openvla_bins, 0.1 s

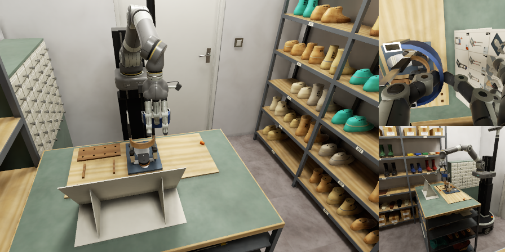R -135 -29 994, -3 87 50, 14 50 -86, 1, tips 0 -14 175, 30 95 176, 0 10 178, -30 103 174. Base. Camera 858, 4 -84 -55

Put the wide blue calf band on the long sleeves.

115 115 120 128 128 128 0 128 128 128 128 128 128 128 128 128 128 128 128 128 128 128
